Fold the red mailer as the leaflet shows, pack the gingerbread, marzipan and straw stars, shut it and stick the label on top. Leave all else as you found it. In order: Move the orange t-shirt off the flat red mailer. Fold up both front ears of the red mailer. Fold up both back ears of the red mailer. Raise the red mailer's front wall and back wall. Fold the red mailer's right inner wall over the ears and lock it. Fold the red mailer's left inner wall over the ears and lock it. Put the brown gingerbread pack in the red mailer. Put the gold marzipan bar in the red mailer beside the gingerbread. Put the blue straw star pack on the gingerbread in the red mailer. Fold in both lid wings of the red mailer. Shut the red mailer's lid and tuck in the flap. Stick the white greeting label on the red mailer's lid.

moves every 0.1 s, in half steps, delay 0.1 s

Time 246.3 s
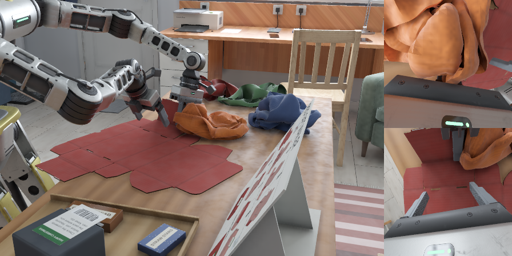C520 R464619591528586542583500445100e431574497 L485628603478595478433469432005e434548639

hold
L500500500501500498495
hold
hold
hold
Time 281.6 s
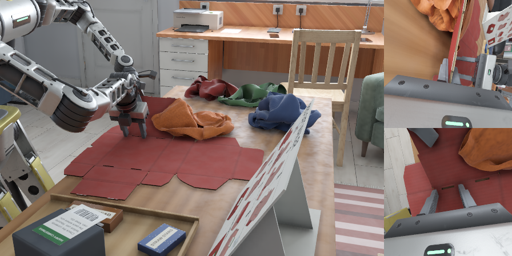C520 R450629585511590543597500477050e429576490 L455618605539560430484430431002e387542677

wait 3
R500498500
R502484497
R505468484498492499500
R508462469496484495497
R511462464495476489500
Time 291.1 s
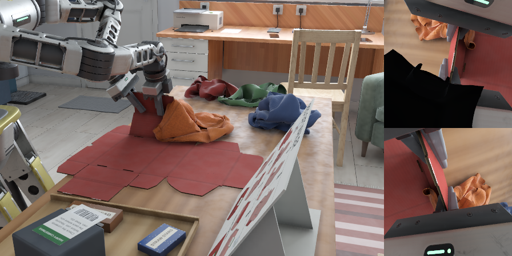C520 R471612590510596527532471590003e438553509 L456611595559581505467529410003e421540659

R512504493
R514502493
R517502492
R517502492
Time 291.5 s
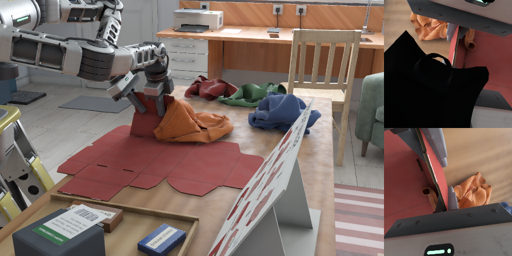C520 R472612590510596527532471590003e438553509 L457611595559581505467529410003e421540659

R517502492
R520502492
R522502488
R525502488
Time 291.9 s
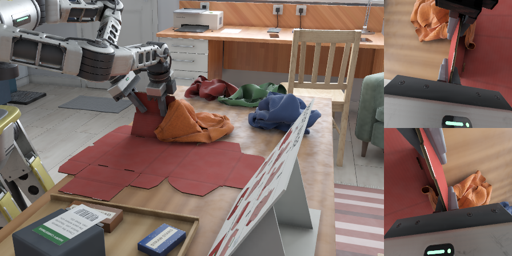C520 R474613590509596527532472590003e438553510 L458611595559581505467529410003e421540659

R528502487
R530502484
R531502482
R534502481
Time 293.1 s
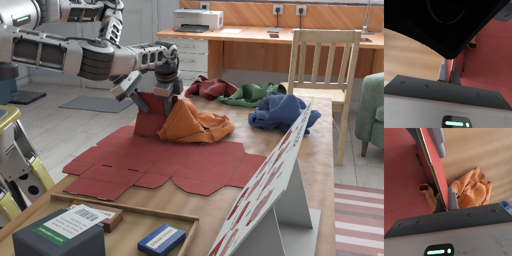C520 R478612589506596528532471590003e438553512 L460611595560580505468530410003e421539658

R500500500500500500500 L500500500500500500500
hold
hold
hold
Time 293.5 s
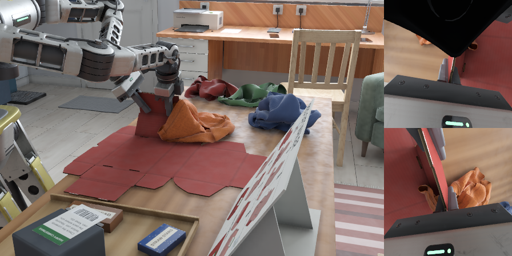C520 R478612589504596529532471590003e437553512 L460611594559580505468529410003e421540658

hold
hold
hold
R500500500500500500500
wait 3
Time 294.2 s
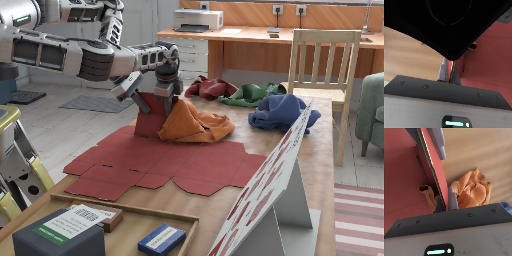C520 R478612589505596529531471590003e437553512 L460611595559580505468529410003e421540658

hold
R500500500
hold
hold
hold
R500500500500500500511
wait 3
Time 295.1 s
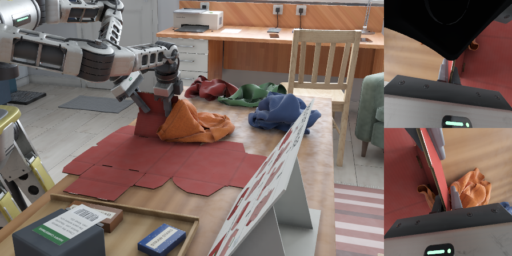C520 R478612589505596529532471590014e437553512 L460611594559580505468529410002e421540658

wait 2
R497496501499500497500
R486486500502504489500
R475474498506504487500
R470466495
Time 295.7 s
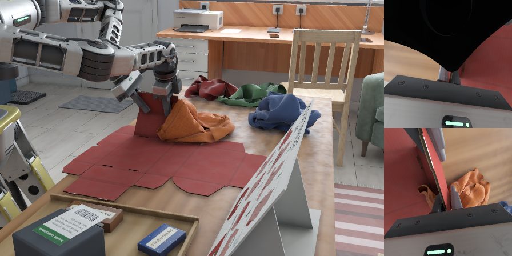C520 R476611589508595529531470590014e438553509 L460611595559580505468529410002e421540658

R476466496501502498500
R487480498
hold
hold
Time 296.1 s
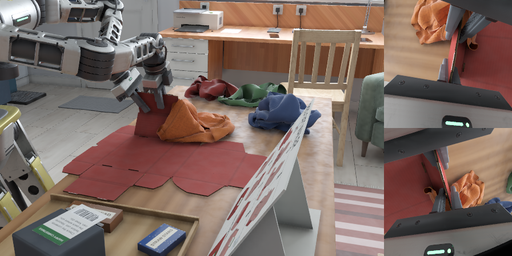C520 R471605588512594531532467589014e440551504 L460611595559580505468529410002e421540658

R500500500500498500486
hold
hold
hold
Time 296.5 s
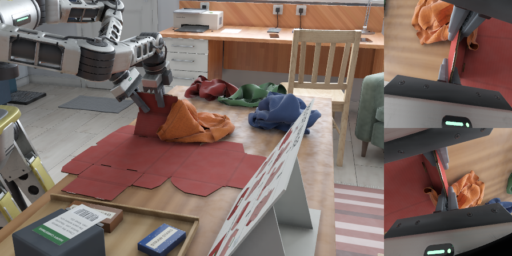C520 R471605588511595530532467589003e439551504 L460611594560580506468531411003e422540658

hold
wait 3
L502500501497500501520
hold
hold
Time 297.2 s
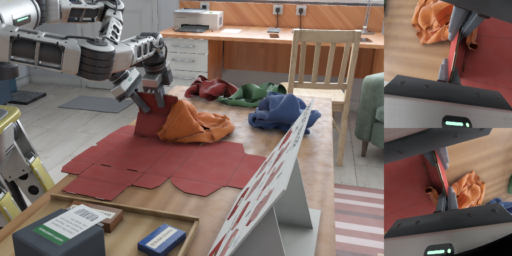C520 R471605588511595530532468589002e439551504 L460611594560580506467531411004e422540658

R501500498501500498500
hold
hold
L492500502502498504500
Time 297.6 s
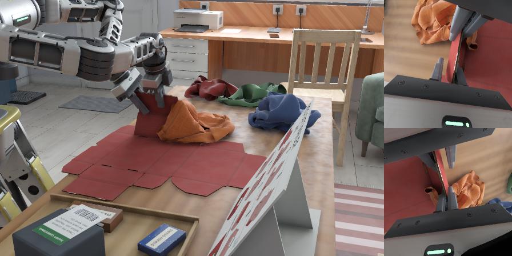C520 R471605588511594531532467589002e440551503 L460611595560580505467530410023e421540658

L470498509510494511500
L449496516517490521504
L437496519516490530500
L443496518512490529500
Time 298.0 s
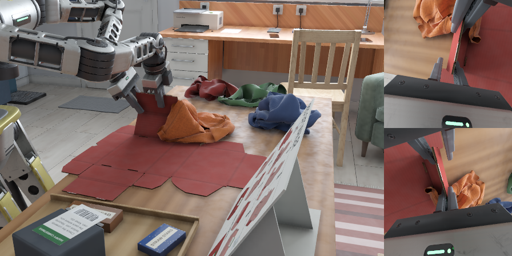C520 R471605588511594531532467589002e440551503 L454611596553584513469533411026e423539657

L466498511508494517500
L491498503503498507500
L500500500
hold
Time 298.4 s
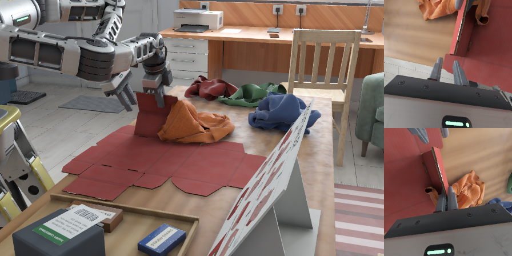C520 R471605588511594531532467589002e440551503 L447610599540590520468534412027e423538656

L501498510500502500500
L503492535499510502500e459482540
L507486555498518503500e431474562
Re499500497 L508486553497528505500e415478564
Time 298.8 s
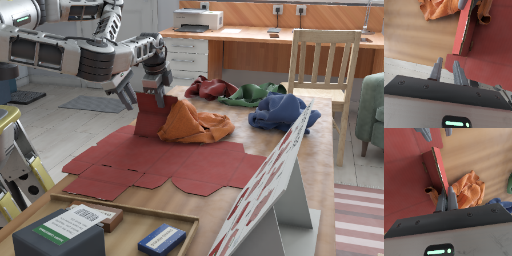C520 R471605588511595530532468589002e440551503 L447609602540590518465533412027e420536660

Re501500498 L508490543496536507500e416484555
R500500500 L506494538495538508500
L509494537495538508495
L512496537495538508500
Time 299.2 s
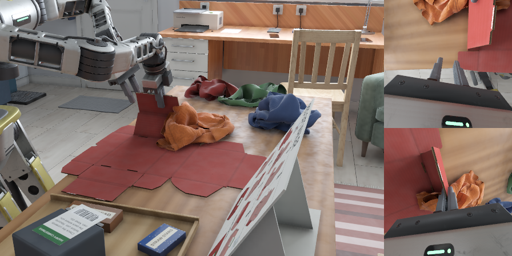C520 R471605588512594531532467589002e440551503 L449607612538592506444528422027e402533672

L516498534496538507494
L519500534496538507500
R502502501501500498500 L520502535496540507494
R502504504508500496500 L521504533497540508500
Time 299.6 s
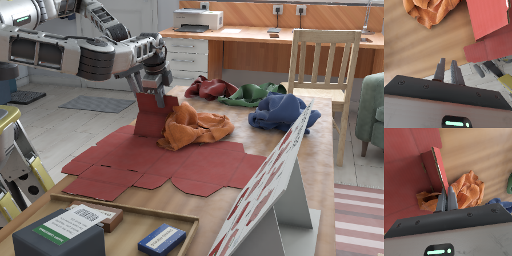C520 R471605588512594531532467589002e440551503 L452606620533594492423522440015e390533677

R503508507513500494500 L524506530497538508500
R503510507516500494500 L527510525495538508500
R502510508516500494500 L528514519495540508492
R503510507516500494500 L531518511496540507500
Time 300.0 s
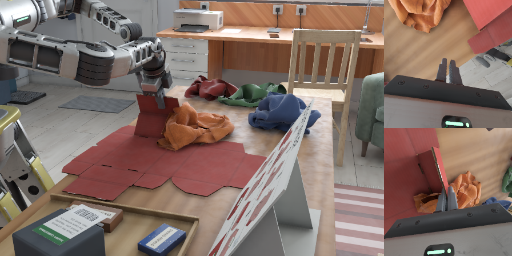C520 R472606589515591538530459586002e439554500 L457608626523595481408515464008e389533677

R503512507516500494500 L531518504496538507500
R503512507516500494500 L531520496496538507500e556492477
R503514507516500494500 L528522490497540508500e560496475
R503514507516500494500 L529522485496540507500
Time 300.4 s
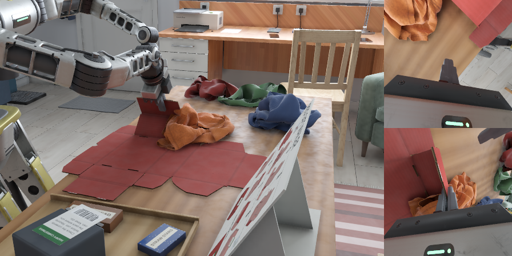C520 R472608591518585549528447580002e438558496 L463612627510595472401508491000e398532674

R501514506514500493500 L525524483496538507500
R501514506514500493500 L526522482496538507500
R502516504514500493500 L528524480496536507500
R502518504516500494500 L538532475497528505500
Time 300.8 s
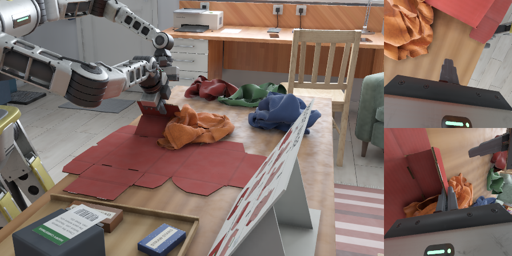C520 R473611592522578559526437573002e436563492 L469617624496595468402503520000e411534667

R502518504516500494500 L541534474498520503500
R502518504514500493500 L525522483
R501518503514500493500
R501518503514500493500 L499500502500500500500
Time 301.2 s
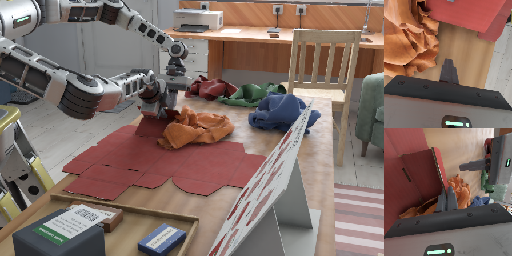C520 R473614593525569568523427565002e433569489 L476623619488594467406500535000e421539658

R501518503513500494500
R502520501513502494500
R502522501514502493500
R500522500514500493500
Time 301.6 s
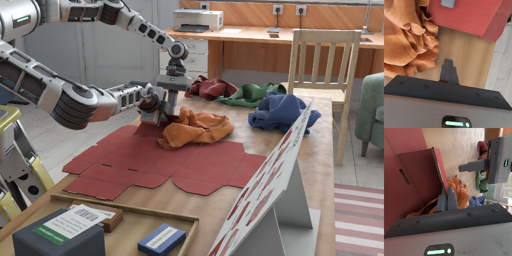C520 R473617594527559576520420556002e430574486 L476623619488594467406500535000e421539658

R501522498514500493500
R501522498513500494500
R501522498511500495500
R501516498505500496500
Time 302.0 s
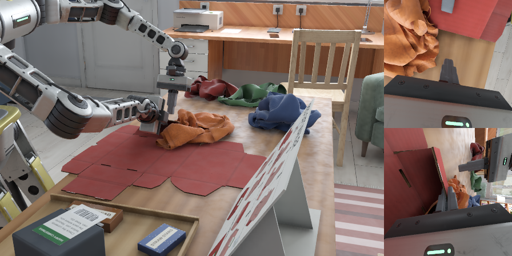C520 R473621594530548582516412545002e427578485 L476623619488594467406500535000e421539658

hold
hold
hold
hold
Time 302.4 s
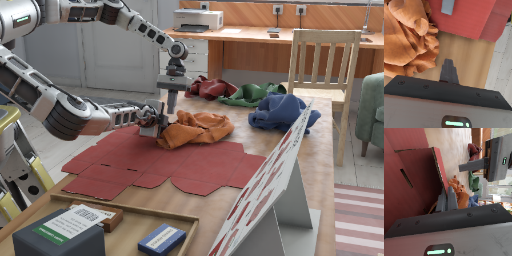C520 R473622594531545584515411542002e427578485 L476623619488594467406500535000e421539658

hold
L500498500
hold
hold
hold
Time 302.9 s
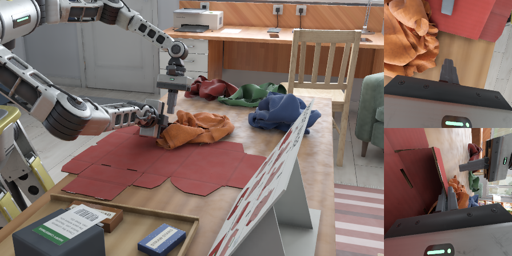C520 R473622594531545584515411542002e427578485 L476622619488594467406500535000e421539658

hold
hold
hold
hold
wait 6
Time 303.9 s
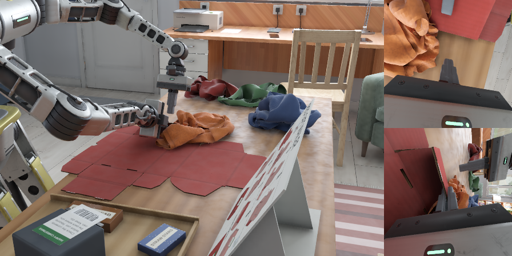C520 R473622594531545584515411542002e427578485 L476622619488594467406500535000e421539658

hold
hold
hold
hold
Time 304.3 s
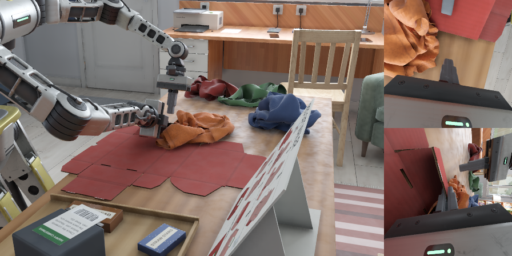C520 R473622594531545584515411542002e427579485 L476622619488594467406500535000e421539658

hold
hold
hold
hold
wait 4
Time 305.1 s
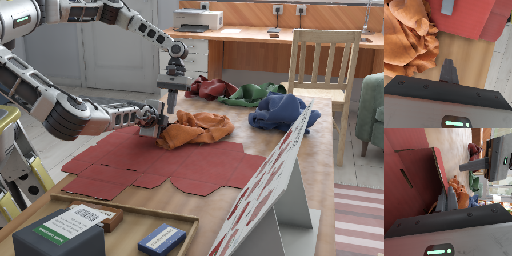C520 R473622594531545584515411542002e427579485 L476622619488594467406500535000e421539658

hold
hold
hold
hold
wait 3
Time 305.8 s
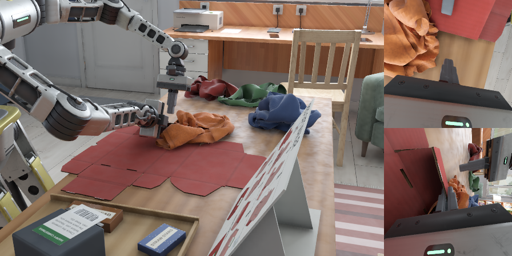C520 R473622594531545584515411542002e427579485 L476622619488594467406500535000e421539658

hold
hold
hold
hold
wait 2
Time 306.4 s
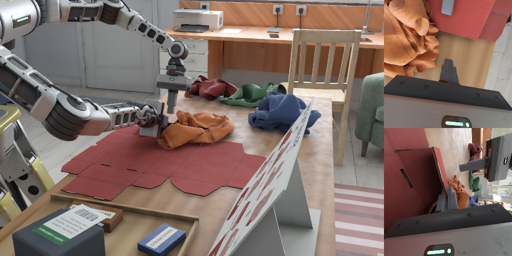C520 R473622594531545584515411542002e427579485 L476622619488594467406500535000e421539658

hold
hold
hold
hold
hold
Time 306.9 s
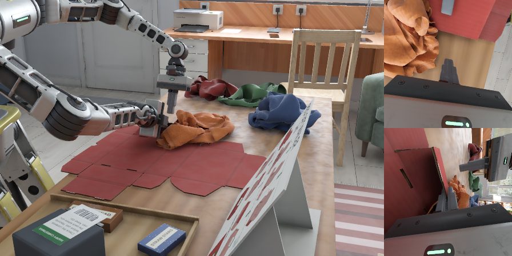C520 R473622594531545584515411542002e427579485 L476622619488594467406500535000e421539658

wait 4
L504486501503484502500
L506470502507468507510e497476505
L507462504507462507508e496468507
L508464505507462507520
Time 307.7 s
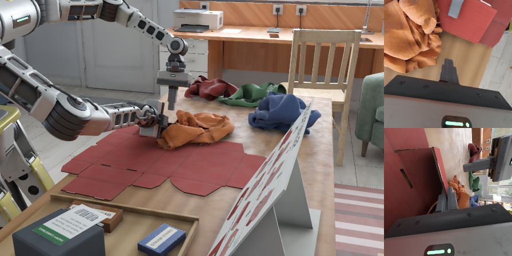C520 R473622594531545584515411542002e427579485 L477618619490594469402497520010e421537659

L508464503507462507500
L509466501506462509520
L513466499506462509500
L515468495507462507515
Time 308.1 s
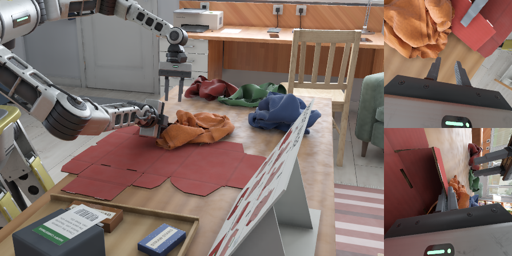C520 R473622594531545584515411542002e427578485 L479610620494595471401491491034e420532660

L520474487507462507500
L524480482509462508514e519480479
L526488479508462510500e526484472
L526492474507462507515e527486470
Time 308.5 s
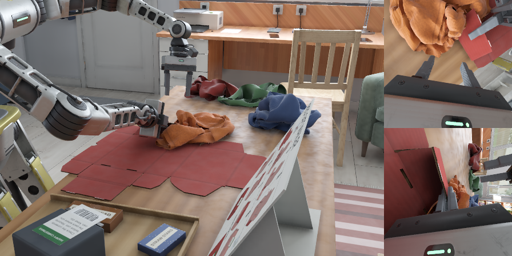C520 R473622594531545584515411543002e427578485 L483605617496597475408487463063e422528657

L525496473507462507500
L528496473507462507514
L528498473507462507500
L526498474507462507503
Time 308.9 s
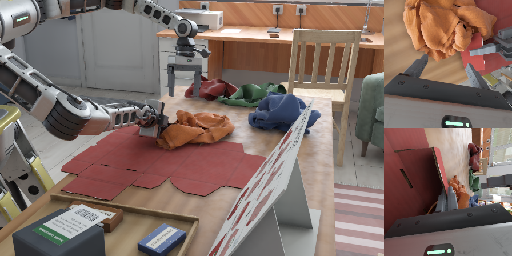C520 R473622594531545584515411542002e427578485 L489604611497598480423484438092e428526651

L526496474507462507500
L526498474507462507500
L525500473507462507500e524494456
L525504473506464506500
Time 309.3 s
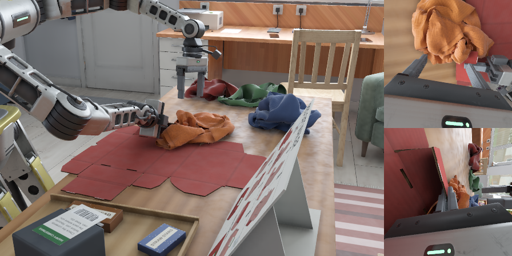C520 R473622594531545584515411543002e427578485 L494603606496599484445485418095e433525643

L525512469506468506500
L523528469504474505500
L512548474503486502500
L503564481e509546482
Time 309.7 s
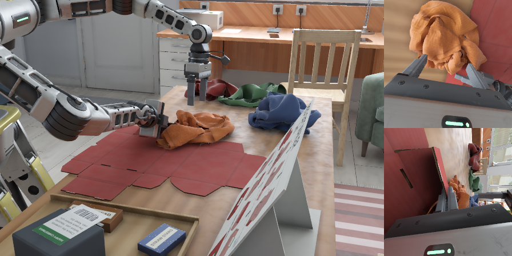C520 R473622594531545584515411542002e427579485 L499608599496599487464486408095e438527633

L497570483500500500500
L496568488
L496558488
L498546492
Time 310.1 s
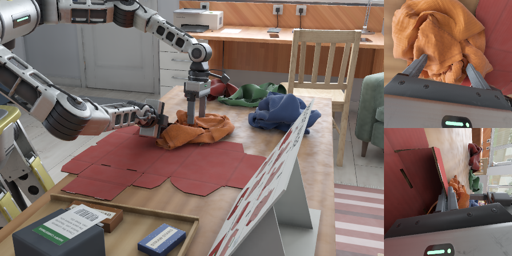C520 R473622594531545584515411543002e427578485 L498622596495599487465486407095e440537629

L498526496
hold
hold
L500504500499500502490
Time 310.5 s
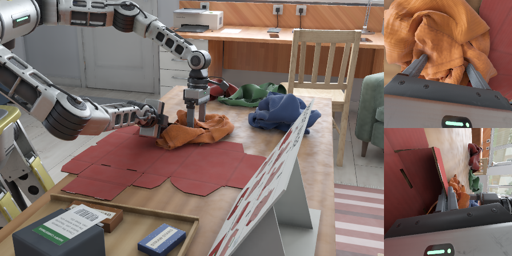C520 R473622594531545584515411542002e427578485 L498626595496599488465487407095e440541627

L498504499499500502490
L498504499497500501490
L498502499497500501490
L498502499499502502490
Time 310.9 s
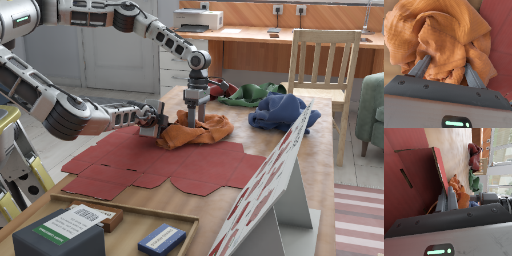C520 R473622594531545584515411543002e427578485 L498626595496599487465487407075e440541627

L497504498499502502490
L498502499499500502490
L500502500500500500490
L500502500500500500490
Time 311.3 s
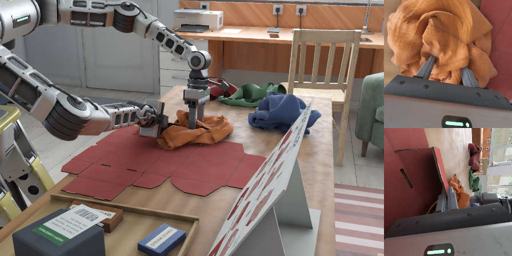C520 R473622594531545584515411543002e427578485 L498626595496599487465486407056e440541627

L500502500500500500490
L500500500499500502490
L498500499499500502490
L498502499500500500490
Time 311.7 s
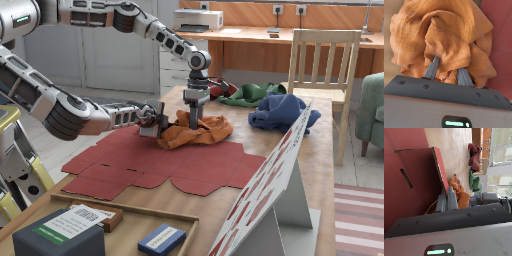C520 R473622594531545584515411543002e427578485 L498626595495599487465486407037e440541627

L500502500500500500490
L502502501500500500490
L500502500500500500490
L501500498500500500490
